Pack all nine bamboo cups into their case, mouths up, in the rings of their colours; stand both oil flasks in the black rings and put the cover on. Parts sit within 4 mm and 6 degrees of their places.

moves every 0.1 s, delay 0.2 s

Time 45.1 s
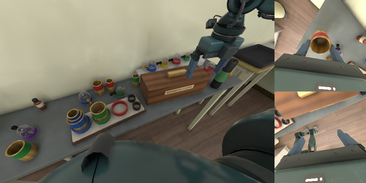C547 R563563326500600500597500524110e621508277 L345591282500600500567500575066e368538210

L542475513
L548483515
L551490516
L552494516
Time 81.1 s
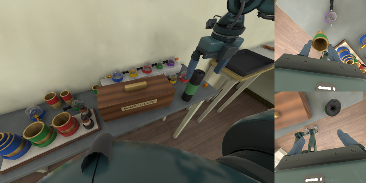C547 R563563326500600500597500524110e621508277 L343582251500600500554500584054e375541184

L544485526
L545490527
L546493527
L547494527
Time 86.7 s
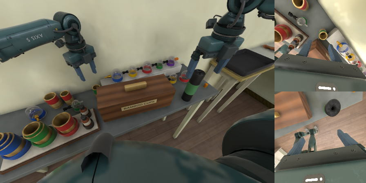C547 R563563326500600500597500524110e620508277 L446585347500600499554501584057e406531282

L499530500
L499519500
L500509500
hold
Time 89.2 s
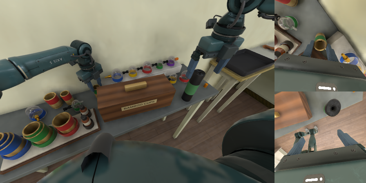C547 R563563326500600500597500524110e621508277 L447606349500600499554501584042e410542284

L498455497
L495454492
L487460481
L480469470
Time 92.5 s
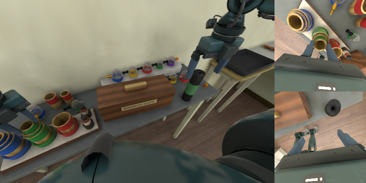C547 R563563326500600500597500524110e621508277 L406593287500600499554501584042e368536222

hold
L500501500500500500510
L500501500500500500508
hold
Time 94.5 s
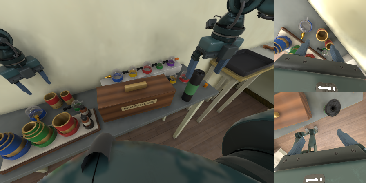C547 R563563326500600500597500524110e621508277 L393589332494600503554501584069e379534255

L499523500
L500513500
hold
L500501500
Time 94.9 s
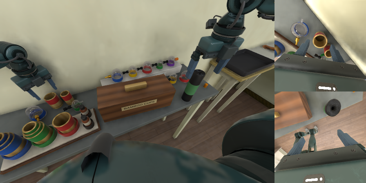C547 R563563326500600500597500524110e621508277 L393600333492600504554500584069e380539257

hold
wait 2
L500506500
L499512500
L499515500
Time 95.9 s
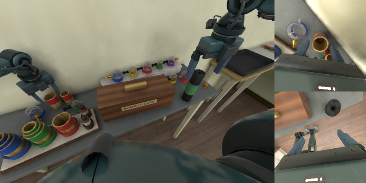C547 R563563326500600500597500524110e621508277 L392607333492600505554500584069e380542258

L499500500500500500480
hold
hold
hold
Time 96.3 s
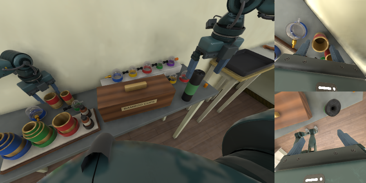C547 R563563326500600500597500524110e621508277 L392607333492600505554500584063e380542258

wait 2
L500499500500500501494
L500494500
L501485500500500500500
L500473500
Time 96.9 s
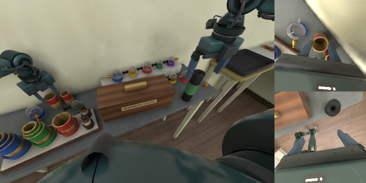C547 R563563326500600500597500524110e621508277 L392607333492600505554500584054e380542258

L500463499
L502455498
L506453495e499477496
L515458486e497480493
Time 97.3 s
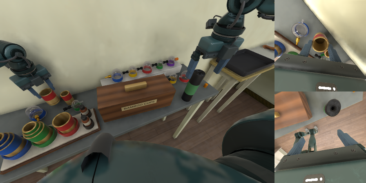C547 R563563326500600500597500524110e621508277 L392597333492600505554500584054e380538257

L524467476
L530477469
L533484466
L536490464
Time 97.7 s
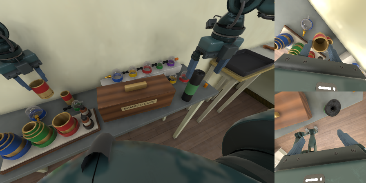C547 R563563326500600500597500524110e621508277 L398579327492600505554500584054e378530253

L536493464
L536497464
L535501466e498495494
L530506471e499497497
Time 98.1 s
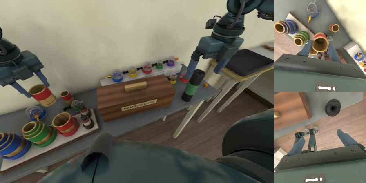C547 R563564326500600500597500524110e621508277 L413574312491600505554500584054e376529248

L524510477
L514513486
L507512493
L502507498
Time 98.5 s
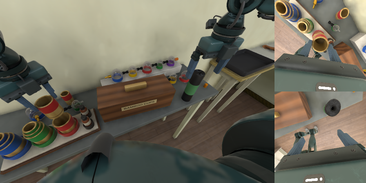C547 R563564326500600500597500524110e621508278 L425575300491600505554501584054e375528246

hold
hold
hold
hold
L500506500
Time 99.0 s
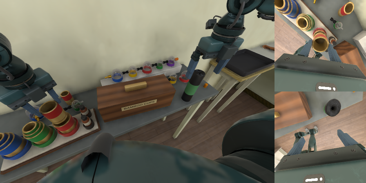C547 R563564326500600500597500524110e621508277 L427579298492600504554501584054e375529246

L499513500
L499521500
L500525500
L500529500
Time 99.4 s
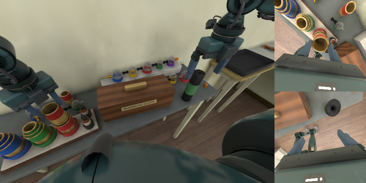C547 R563564326500600500597500524110e621508277 L427582298492600504554501584054e375530246

L500530500
L500525500
L500517500
L500508500
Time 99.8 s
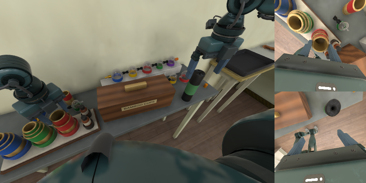C547 R563564326500600500597500524110e621508277 L427595298492600504554501584054e374535246

hold
L500501499
hold
L500501500500500500510
L500501500500500500509
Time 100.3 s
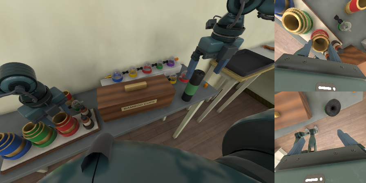C547 R563564326500600500597500524110e621508277 L427598298492600505554500584054e374537246

hold
hold
L500498500
L500493500
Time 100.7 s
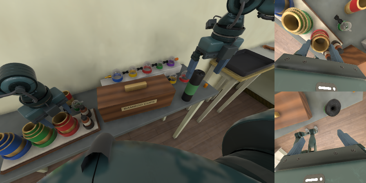C547 R563564326500600500597500524110e621508277 L427598298492600505554500584063e374538246

L500485500
L500472500e501486500
L500463502499500499494e502482501
L495464512
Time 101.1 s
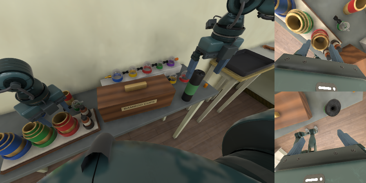C547 R563564326500600500597500524110e621508277 L427594298492600505554500584063e374536246

L489472524499500498500
L483482537499500498500
L480492544499500498500
L479500547499500499500
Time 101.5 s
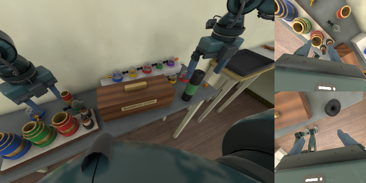C547 R563563326500600500597500524110e621508277 L424580305494600503554500584057e375530247

L478504548499500499500
L478509547499500499500
L479515545499500498500
L484526534
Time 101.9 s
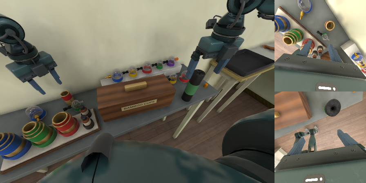C547 R563563326500600500597500524110e621508277 L415579325497600501553501584057e380530257

L490535523500500499500
L495538511500500499500e505514507
L498536503500500499500e502512503
L500527500
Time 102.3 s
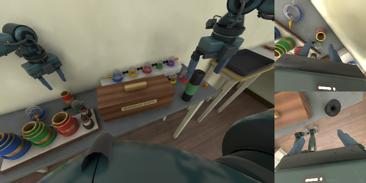C547 R563563326500600500597500524110e621508277 L409591338499600500553501585057e386535265

L501518500
L501508500500500500500
hold
hold
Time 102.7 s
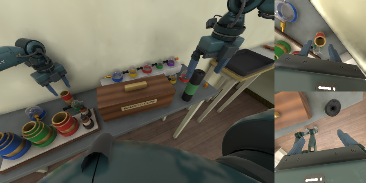C547 R563563326500600500597500524110e621508277 L409601338500600500553500585057e387539266

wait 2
L499506500
L499513500
L499515500
L500513500
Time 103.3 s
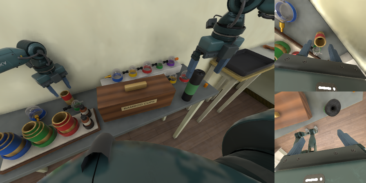C547 R563563326500600500597500524110e621508277 L409602338500600500553500585057e387540266

L500507500
hold
hold
L500500500500500500480
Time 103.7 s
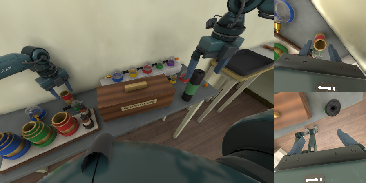C547 R563563326500600500597500524110e621508277 L409607338500600500553500585057e387542267

hold
hold
hold
hold
hold
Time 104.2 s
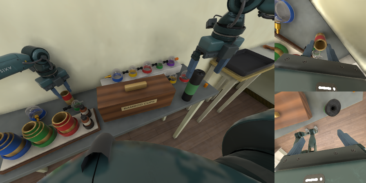C547 R563563326500600500597500524110e621508277 L409607338500600500553500585042e387542267

L500496499500500500494
L500489499
L500476500500499500500
L500462501500496500500
L501453498500493500500
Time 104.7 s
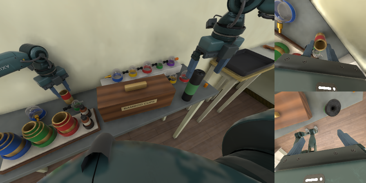C547 R563563326500600500597500524110e621508277 L409604338500600500553500585042e387541266

L502448494500491500500
L507451485499490500500
L513459472499489500500
L519471460500489500500
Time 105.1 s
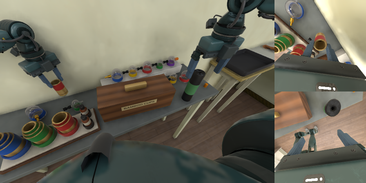C547 R563563326500600500597500524110e621508277 L409583336500600500544500590042e386533265

L521480454500489500500
L523487451499489499500e485493474
L524492450499490499500e487494475
L522499453499491500500e489497478
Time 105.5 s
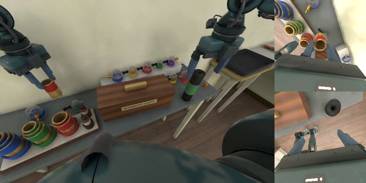C547 R563563326500600500597500524110e621508278 L417572319500600500529500596042e380528256

L518506460500492500500
L514511471499493499500
L508514484499496499500
L503511494
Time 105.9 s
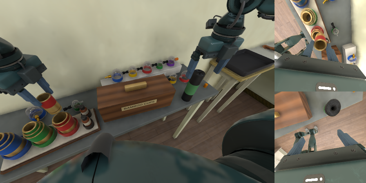C547 R563563326500600500597500524110e621508278 L426572301500600500516500599042e375527247

L501506499
hold
hold
hold
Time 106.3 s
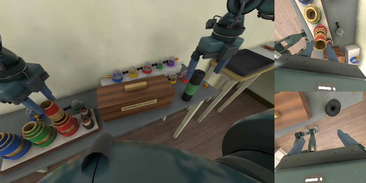C547 R563564326500600500597500524110e621508277 L427576298500600499514501599042e374529245

hold
L499506500
L498513501
L499520501
L500525500
L500529500
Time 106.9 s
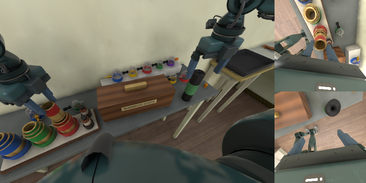C547 R563563326500600500597500524110e621508277 L427578298500600499514501599042e374530245

L500530500
L500525500
L500517500
L500508500
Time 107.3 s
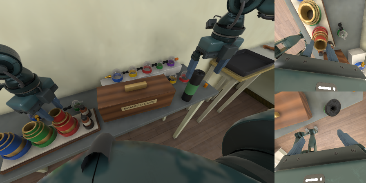C547 R563563326500600500597500524110e621508277 L427590298500600499514501599042e374535245

hold
hold
L500500500500500500510
L500500500500500500508
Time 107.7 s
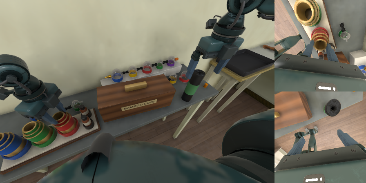C547 R563563326500600500597500524110e621508277 L427595298500600499514501599042e374537245

hold
hold
L500496500
L500489500
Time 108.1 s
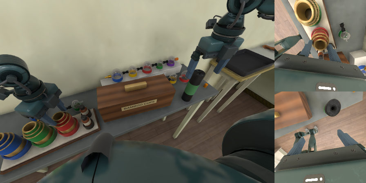C547 R563563326500600500597500524110e621508277 L427595298500600499514501599052e374537245

L500477500500499500500e500488499
L500464500500498500500e500482498
L507459503500497500492
L520463510500496500500
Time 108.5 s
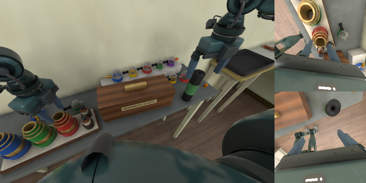C547 R563563326500600500597500524110e621508277 L427588298500600499513501599050e374534245

L533473517500495500500
L543483521500494500500
L548490523500493500500
L550494525500493500500
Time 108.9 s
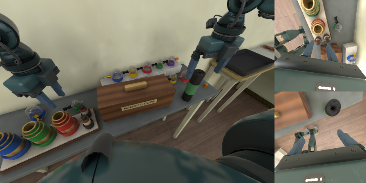C547 R563563326500600500597500524110e621508277 L437573303500600499506501600042e378527252

L550497525500493500500e538489539
L550498525500493500500
L549498525501492500500
L549499525501492499500
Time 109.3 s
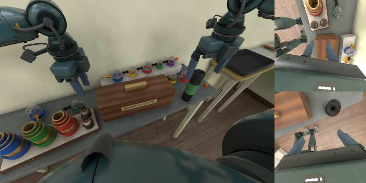C547 R563563326500600500597500524110e621508277 L458571314500600499496501600042e393522271

L549500525501492499500
L549501524500493500500
L549504524500493500500
L549508525501494500500
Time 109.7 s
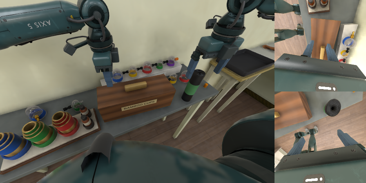C547 R563563326500600500597500524110e621508277 L479571324500600499484501599042e413521284

L542514522501494500500
L530521516500495499500
L517523510501496499500
L506520504501497500500
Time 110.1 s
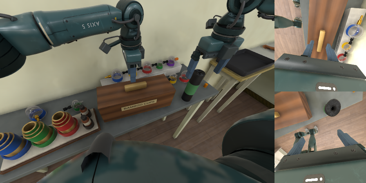C547 R563563326500600500597500524110e620508277 L498575333499600499475501597042e435522291

L501513501
hold
hold
hold
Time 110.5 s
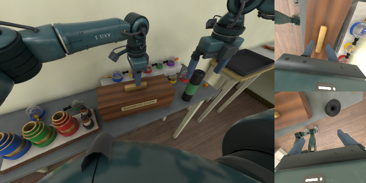C547 R563563326500600500597500524110e621508277 L502582335500600499471501596042e440527293

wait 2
L499505499
L499511499
L499517500
L500519500
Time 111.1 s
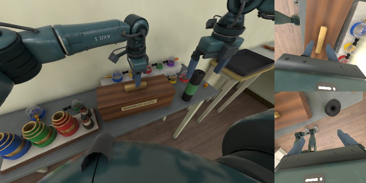C547 R563563326500600500597500524110e621508277 L501584335500600499472500596042e439527293

L500517500
L500511500
L500505500
L500502500
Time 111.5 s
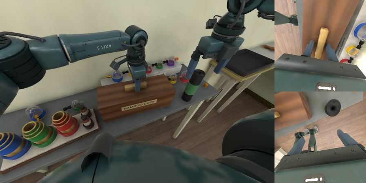C547 R563563326500600500597500524110e621508277 L501591335500600499472500596042e439531293

hold
L500500500500500500460
L500500500500500500460
L500500500500500500460
hold
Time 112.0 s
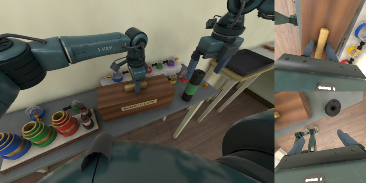C547 R563563326500600500597500524110e621508277 L501592335500600499472500596041e439532293

hold
hold
L500496500
L500489500
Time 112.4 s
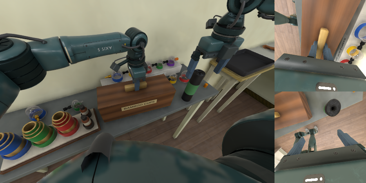C547 R563563326500600500597500524110e621508277 L501592335500600499472500596020e439532293

L500476500
L500463500
L499452500
L497448498
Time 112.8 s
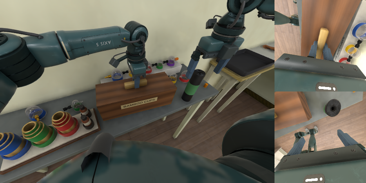C547 R563563326500600500597500524110e621508277 L501585335500600499472501596020e439529293

L487452493
L473460487
L462469481500499499500
L456478478500498500500
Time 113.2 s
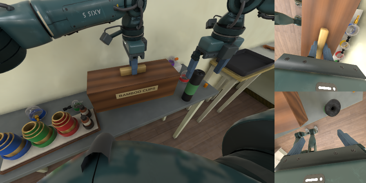C547 R563563326500600500597500524110e620508277 L497565333500600499472500596020e437519291

L454484476500497500500
L453489476500497500500e454493479
L453490476500497500500
L452492476499496500500
